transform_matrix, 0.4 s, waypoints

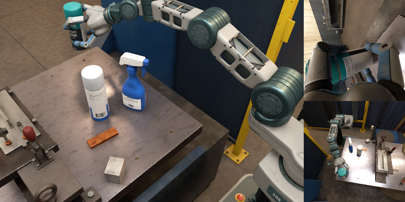R 238 -880 158, 45 -75 -48, 43 65 -62, 80, tips 0 -47 156, 54 0 157, 0 52 157, -45 0 156. Camera 670 22 757, -47 -52 -72, -74 67 -1
matrix: -0.779 0.432 0.454 0.238 -0.075 0.655 -0.752 -0.880 -0.622 -0.620 -0.478 0.158; gripper: 0.080; thumb: 0.000 -0.047 0.156; index: 0.054 0.000 0.157; middle: 0.000 0.052 0.157; ring: -0.045 0.000 0.156

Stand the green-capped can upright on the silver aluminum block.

matrix: -0.774 0.395 0.494 0.252 -0.117 0.678 -0.726 -0.846 -0.622 -0.620 -0.478 0.211; gripper: 0.065; thumb: 0.000 -0.028 0.151; index: 0.010 0.004 0.142; middle: 0.004 0.009 0.142; ring: -0.012 0.004 0.144
